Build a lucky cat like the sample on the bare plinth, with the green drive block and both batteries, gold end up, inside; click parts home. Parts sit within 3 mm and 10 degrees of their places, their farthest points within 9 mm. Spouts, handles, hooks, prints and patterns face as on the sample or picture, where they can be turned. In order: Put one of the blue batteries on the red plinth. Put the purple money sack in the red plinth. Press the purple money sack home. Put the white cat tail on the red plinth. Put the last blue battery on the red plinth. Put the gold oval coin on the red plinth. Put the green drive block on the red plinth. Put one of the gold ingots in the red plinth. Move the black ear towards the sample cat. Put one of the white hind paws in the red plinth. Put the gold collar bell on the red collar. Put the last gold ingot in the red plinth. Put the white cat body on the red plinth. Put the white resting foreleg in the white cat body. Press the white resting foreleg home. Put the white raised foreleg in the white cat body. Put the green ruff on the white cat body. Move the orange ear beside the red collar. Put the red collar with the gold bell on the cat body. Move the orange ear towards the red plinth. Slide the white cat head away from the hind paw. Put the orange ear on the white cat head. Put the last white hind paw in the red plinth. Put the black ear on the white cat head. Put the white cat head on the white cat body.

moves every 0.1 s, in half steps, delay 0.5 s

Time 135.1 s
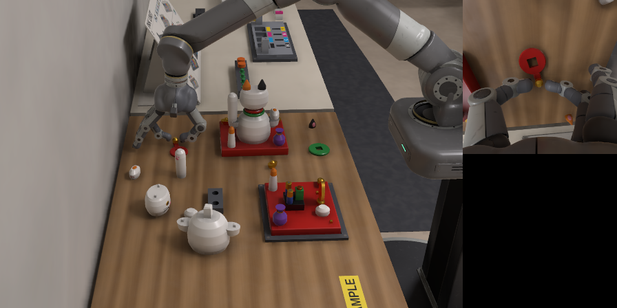C533 R461721608493600500400493503024t500474657i530603672m500522659r470603673e556611608

R584478427500478498500r500502498
R592480436501478496500r500503497
R600480449501478496500r500503497
R604480468499478496500r500505496
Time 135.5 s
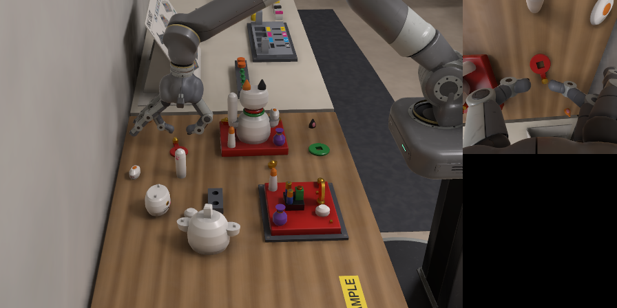C533 R467712602493600500400493500031t500472658i530621660m500526660r470620661e562603605

R609482486499478494500r500503497
R611492498501478494500
R608504506501480496500r500505496
R592524507501482496500r500505496
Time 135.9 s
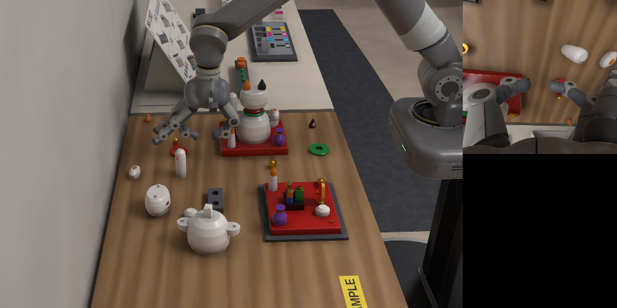C533 R485707586494600499402494484032t500471658i530625657m500527660r470621661e575591600

R570544506501486496500
R541556504499490496500
R521552503
R508538501
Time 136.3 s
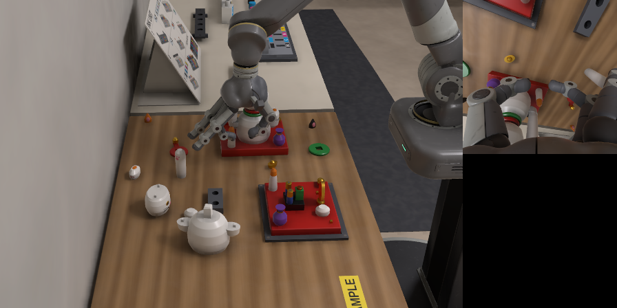C533 R509704581497600499406496467032t500471658i530625657m500527660r470620661e593581599

R502520500
R500508500
hold
hold
